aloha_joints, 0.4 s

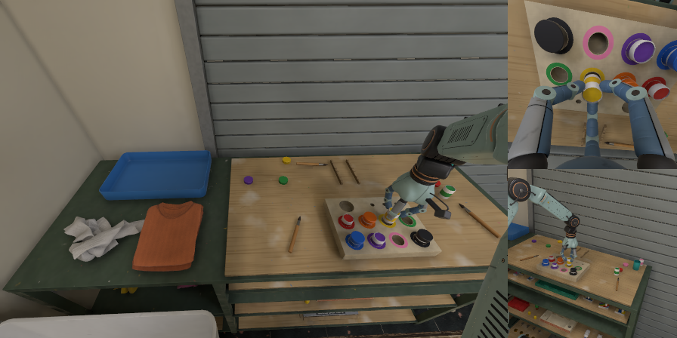R joints 30 18 99 7 53 -101, 411 -236 95, 0 0 -100, 38 93 0, 27, tips 0 -21 146, 18 11 147, -20 11 146. Torso joints 167. Base. Camera 63 206 622, 73 -3 -69, -5 -100 0
[0.519, 0.317, 1.734, 0.122, 0.924, -1.770, 0.19, 0.000, -0.021, 0.146, 0.018, 0.011, 0.147, -0.020, 0.011, 0.146, 0.167, 0.000, 0.000, 0.000]

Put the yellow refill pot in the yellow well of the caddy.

[0.519, 0.324, 1.729, 0.123, 0.927, -1.770, 0.08, 0.000, -0.015, 0.144, 0.010, 0.005, 0.144, -0.013, 0.007, 0.143, 0.167, 0.000, 0.000, 0.000]
